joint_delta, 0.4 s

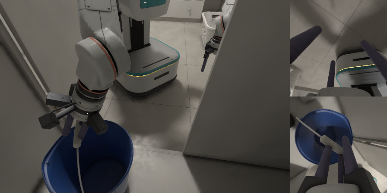R joints 124 27 -10 64 -21 -71 38, 625 -661 496, -20 -43 -88, -36 -81 47, 30. L joints 112 29 40 112 81 56 -123, 513 133 346, 0 0 -100, 0 -100 0, 116. Torso joints 290. Camera 927 -647 862, -58 42 -69, 59 81 0

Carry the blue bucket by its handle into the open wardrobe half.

R443525518425493516440490
